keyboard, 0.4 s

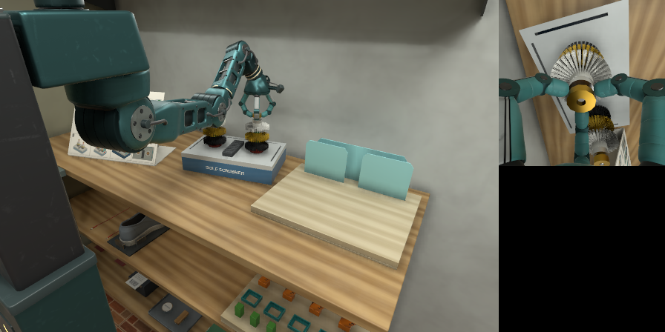R 27 356 1084, 0 100 0, -89 0 -46, 35, tips 0 -26 136, 21 12 136, -22 13 136. Base. Camera 1366, 0 45 89, 100 0 0

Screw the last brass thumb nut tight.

> q20 x8 thumb 0 5 -2 index -6 -3 -3 middle 6 -4 -3
